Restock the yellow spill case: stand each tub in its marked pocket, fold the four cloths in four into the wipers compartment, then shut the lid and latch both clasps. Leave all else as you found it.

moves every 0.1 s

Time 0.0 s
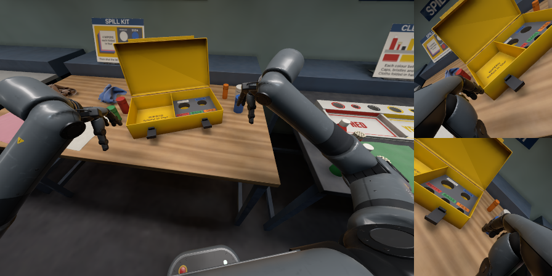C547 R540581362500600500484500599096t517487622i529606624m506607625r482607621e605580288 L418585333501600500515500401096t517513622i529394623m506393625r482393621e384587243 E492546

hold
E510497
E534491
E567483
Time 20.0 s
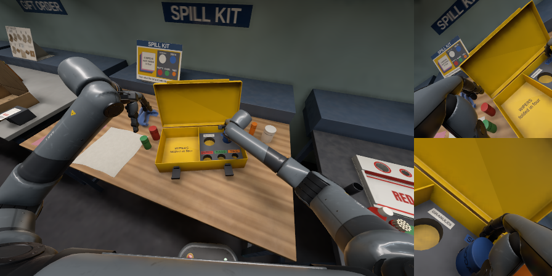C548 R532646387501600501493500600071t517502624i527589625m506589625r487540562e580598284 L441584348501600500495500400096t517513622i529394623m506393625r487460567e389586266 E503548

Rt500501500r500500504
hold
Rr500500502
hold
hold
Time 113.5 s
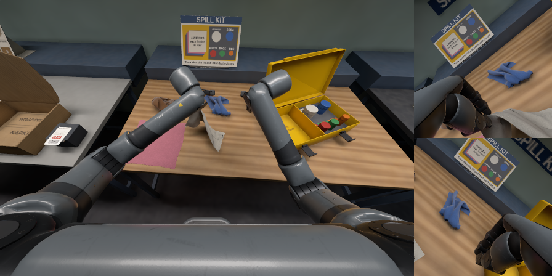C555 R551611367500600500506500600000t515539624i524550625m506550624r487541565e579609271 L489612371500600501495501400000t517463624i524448625m506448626r486457556e424595289 E500555

Ri500503500r500500499
Ri500503500
Ri500503500
Ri500503500
Ri500503500
Ri500503500
Ri500503500
Ri500503500
Ri500503500
Ri500503500
Ri500503500
Ri500503500
Ri500503500
Ri500503500
Ri500503500
Ri500503500
Ri500503500
Ri500503500
Ri500503500
Ri500503500
Ri500503500
Ri500503500
Ri500503500
Ri500503500
Ri500503500
Ri500503500
Ri500503500
Ri500503500
Ri500503500
Ri500503500
Ri500503500
Ri500503500
R499501499t500502499i501507502m500501500 L500500499
R496504497t500493500i501513502m500509501r500500501 L499501498
R492507495500501500500t500479500i502524501m500522501r500499502 L497502497
R489511492500502500500t500473500i502525500m500524500r500499503 L496502496
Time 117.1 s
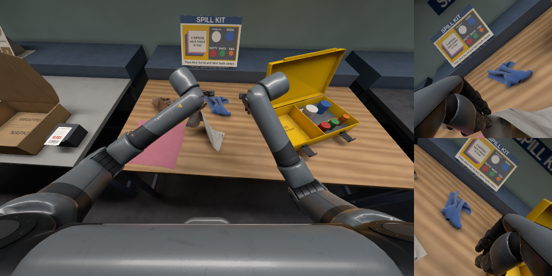C555 R550613367500600500506500600004t515536623i524557627m506556625r487541564e578610270 L489613370500600501495501400000t517463624i524448625m506449625r486457556e424596288 E500555

R487514490500503500500t501480500i502520498m500519499 L495503495
R485516489500503500500i501511498m500510499 L494504494
R484516490501503500500t501497500 L493504492
R485516489501502500500i500501499 L492504492
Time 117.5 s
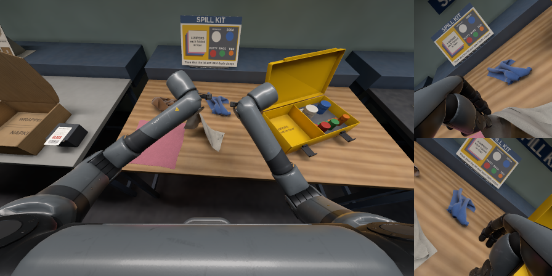C555 R543620362500600501511499599051t516512624i527581625m506579624r487540567e576614265 L486614368500600501495501400000t517463624i524448625m506449625r486457556e421597286 E500555

R485516489500502500500 L492505492
R485516489500503500500t500501500 L492505492
R485517490500503500500i500499500 L492505492499500500500
R485517489500502500500 L492505492
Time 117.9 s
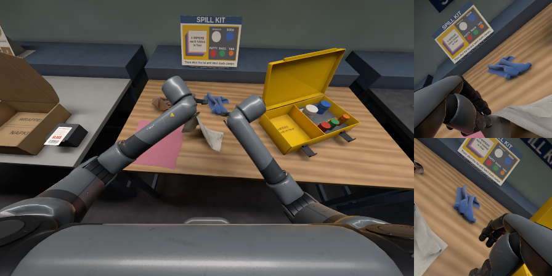C555 R537627357500600501515499599051t516513624i527581625m506580624r487540567e573616260 L483617364500600500495500400000t517463624i524448625m506449625r486457556e418599282 E500555

R485516489501502500500 L493505492
R485516489501503500500 L493505492
R485516490500503500500 L492505492e490500492
R485516490500503500500 L492504492
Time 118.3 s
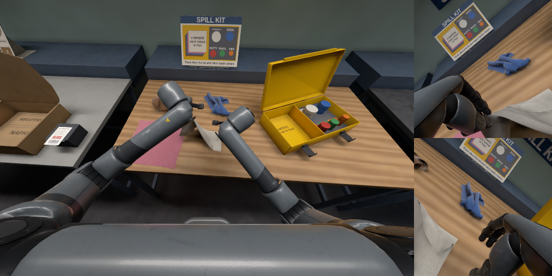C555 R530634353500600502518498598050t516513624i527580625m506580624r487540567e570618256 L480619361500600500495500400000t517463624i524448625m506449625r486457556e415600278 E500555

R485516490 L493504493
R485516489500502500500 L494504494
R486515490500502500500 L496503495
R490511493501502500500 L497502496
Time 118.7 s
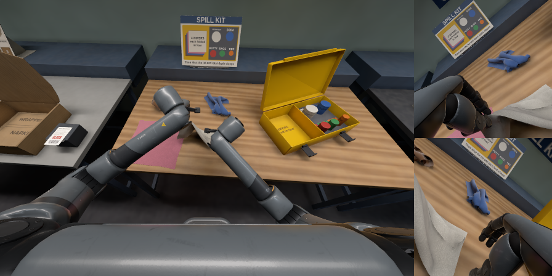C555 R524641349501600502522498598050t516513624i527580625m506580624r487540567e567620252 L477621358500600500495500400000t517463624i524448625m506449625r486457556e412601275 E500555

R494507495 L498501498
R497504497
R499501499
L500500500
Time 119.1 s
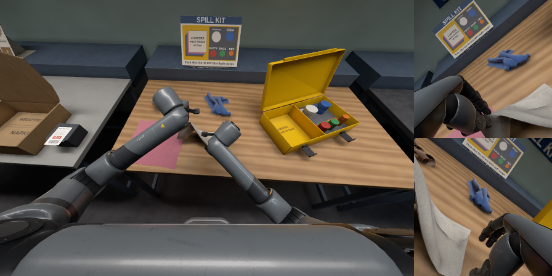C555 R522643347501600503523497597050t516513624i527580625m506580624r487540567e567620251 L477621357500600500495500400000t517463624i524448625m506449625r486457556e412601274 E500555

hold
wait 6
R500500500
R498503500500499500500t501502500i500499500
R496507500500497500500t501507500i500497500m500497500r500500499
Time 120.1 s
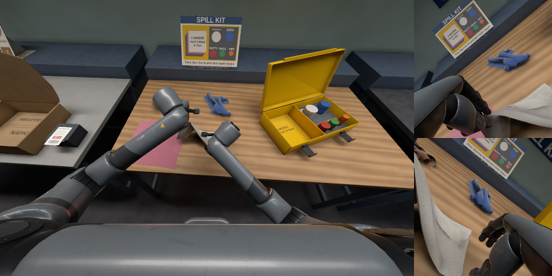C555 R521644347501600503521497598049t517514624i527580625m506580624r487540567e567620251 L477621357500600500495500400000t517463624i524448625m506449625r486457556e412601274 E500555

R493511500500495500500t500501500i500499500m500499500r500501500e505499501
R491515501500493500500t500506500i500496500m500496500r500500499
R490518501500491500500t500499500i500499500m500499500r500500501
R490521500500491500500t500505500i500498500m500498500r500500499
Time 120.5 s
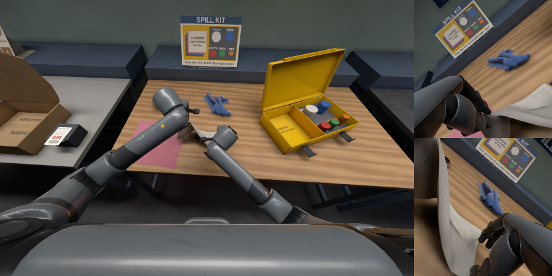C555 R517651348501600503510497599042t517518624i526577625m506577624r487540567e568620251 L477621357500600500495500400000t517463624i524448625m506449625r486457556e411601274 E500555

R492519500500494500500t500498500i500501500m500501500r500500501
R496517500500497501500i500501500
R499512500i500501500
R500509499500499500500
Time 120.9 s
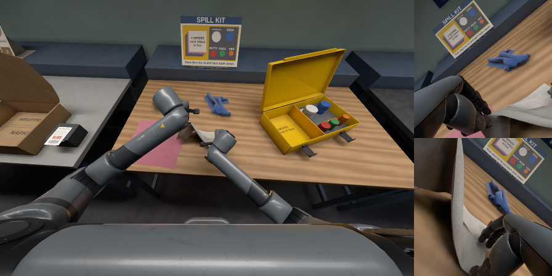C555 R516657348500600503506497600044t517517624i526577625m506577624r487540567e569620250 L477621357500600500495500400000t517463624i524448625m506449625r486457556e412601274 E500555

R500507500i500499500r500500499
R500507500
R500507500
R500506500
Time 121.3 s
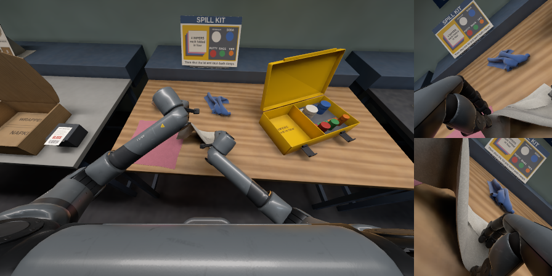C555 R516660348500600503505497600044t517517624i526577625m506577624r487540566e569620250 L477621357500600500495500400000t517463624i524448625m506449625r486457556e412601274 E500555

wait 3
Rm500499501
Rt500501500i500499500 L500500500
Rt500505500i500495500m500495500
Rm500495500
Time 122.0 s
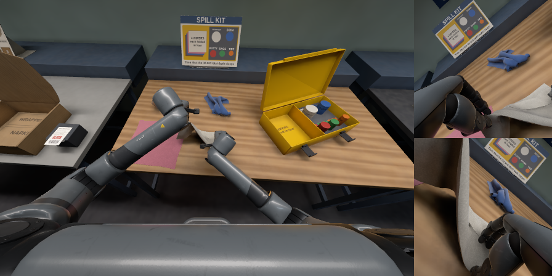C555 R516660348500600503505497600041t517517624i526575625m506576625r487540566e569620250 L477621357500600500495500400000t517463624i524448625m506449625r486457556e411601275 E500555

Rt500505500i500495500m500495500
Rt500505500i500495500m500495500
Ri500495500m500495500
Rt500505500i500495500m500495500
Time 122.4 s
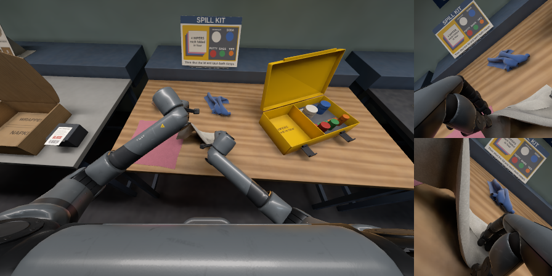C555 R516660348500600503505497600031t517521624i525568625m506569624r487540566e569620250 L477621357500600500495500400000t517463624i524448625m506449625r486457556e412601275 E500555

Rt500506500i500495500m500495500
Rt500506500i500495500m500495500
Rt500506500i500495500m500495500
Rt500507500i499495500m500495500
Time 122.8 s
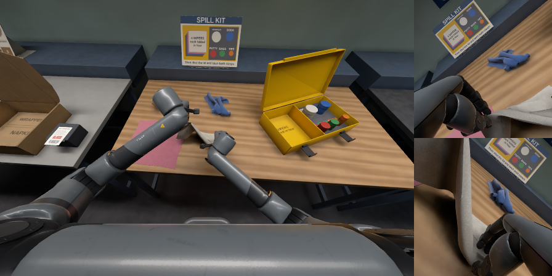C555 R516660348500600503505497600021t516525624i525562625m506563624r487540566e569620250 L477621357500600500495500400000t517463624i524448625m506449625r486457556e412601275 E500555

Rt501507499i499495500m500495500
Rt501508499i499494500m500495500
Rt500507499i499494499m500495500
Rt500505500i499493499m500495500
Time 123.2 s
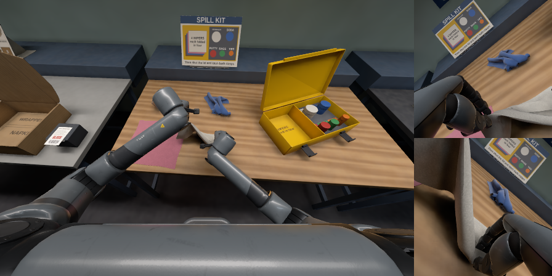C555 R515660348500600503505497600008t517533624i524557625m506557625r487540566e569620250 L477621357500600500495500400000t517463624i524448625m506449625r486457556e412601274 E500555

Rt500505500i499494500m500495500
Rt500506500i499495500m500495500
Rt500508499i499494498m500494499
Rt500505499i500496499m500498499
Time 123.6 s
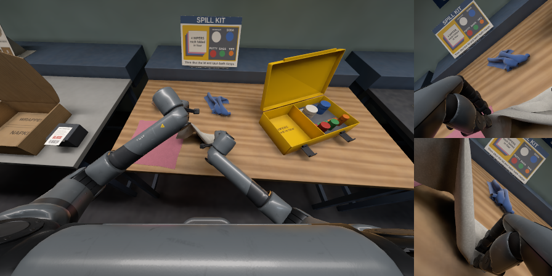C555 R515660348500600503505497600003t517533625i524552625m506554626r487540566e569620250 L477621357500600500495500400000t517463624i524448625m506449625r486457556e412601275 E500555

Rt501510497i500494498m500495498
Rt501514496i499492497m500494497r500500497
R501504499t501514496m500493497
Rt501514496r500500497
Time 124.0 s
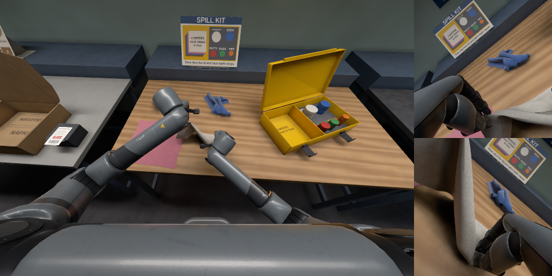C555 R515660348500600503505497600002t517534625i524551625m506553625r487540565e569620250 L477621357500600500495500400000t517463624i524448625m506449625r486457556e412601275 E500555

Rr500500497
Rr500500497
Rr500500497
Rr500500497
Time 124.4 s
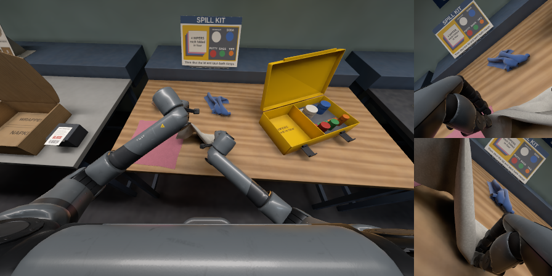C555 R515660348500600503505497600001t517534625i524551625m506553625r487540560e569620250 L477621357500600500495500400000t517463624i524448625m506449625r486457556e412601275 E500555

hold
Rr500501498
hold
Rr500501499
Rr500501499
Rr500501499
Rr500501499
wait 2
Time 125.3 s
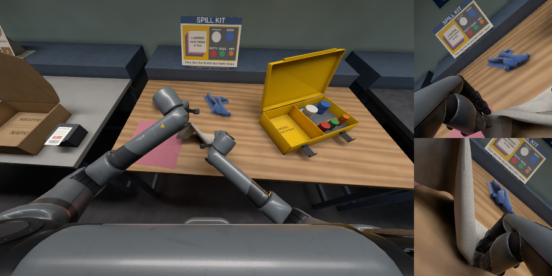C555 R515660348500600503505497600001t517534625i524551625m506553625r486542556e569620250 L477621357500600500495500400000t517463624i524448625m506449625r486457556e412601275 E500555

R501500499t501516495i499492497m500493497
R502497499t502520493i499489496m500491495
R502494500
R501492501
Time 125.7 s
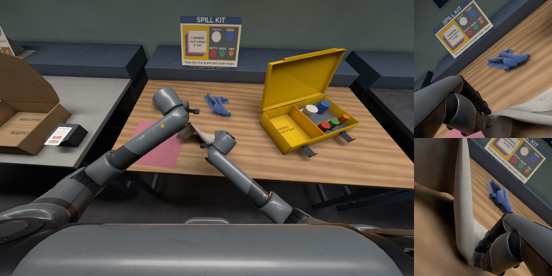C555 R516659348500600503505497600000t517535624i524551625m506552624r486543556e569620250 L477621357500600500495500400000t517463624i524448625m506449625r486457556e411601274 E500555

R501491501t502520493
R502491500
R503490501
R504489501
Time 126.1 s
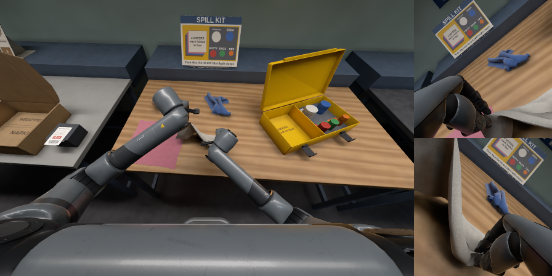C555 R517655348500600503505497600000t517535624i524551625m506552624r486543556e570620250 L477621357500600500495500400000t517463624i524448625m506449625r486457556e412601274 E500555

R505487501
R505486501
R505488501
R504490501
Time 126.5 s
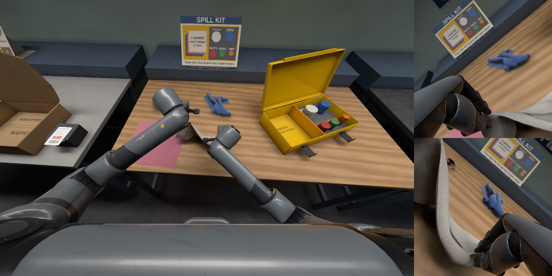C555 R519649348500600503505497600000t517535624i524551625m506552624r486543556e570620251 L477621357500600500495500400000t517463624i524448625m506449625r486457556e411601274 E500555

R502494501
hold
hold
hold
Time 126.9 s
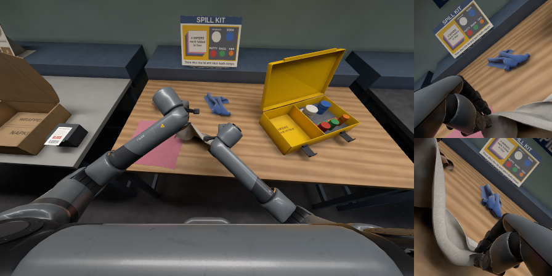C555 R519648349500600503505497600000t517535624i524551625m506552624r486543556e570620251 L477621357500600500495500400000t517463624i524448625m506449625r486457556e411601274 E500555

hold
R500499500
R503496501e504499503 L501499501
R505491503 L502498502
